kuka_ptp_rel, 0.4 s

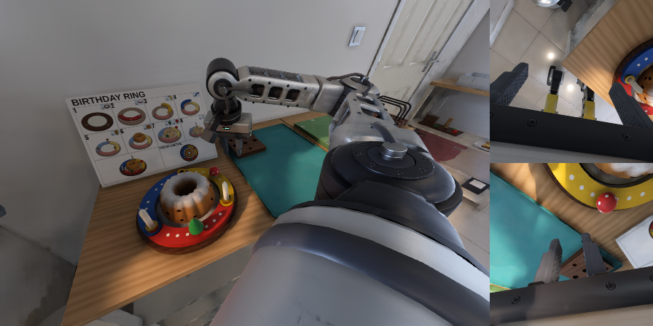R joints 84 81 -73 125 -96 103 106, 350 -370 153, 9 -19 -98, 90 44 0, 28. L joints 105 25 -86 86 -77 101 -118, 465 91 235, 0 0 -100, 0 -100 0, 110. Torso joints 355. Base. Head -54 40. Camera 89 -69 437, 45 -62 -64, -81 -58 0

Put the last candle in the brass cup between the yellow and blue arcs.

R: PTP_REL {A1 -2.33, A2 1.84, A3 0.39, A4 -16.75, A5 -5.26, A6 -4.92, A7 -18.54}
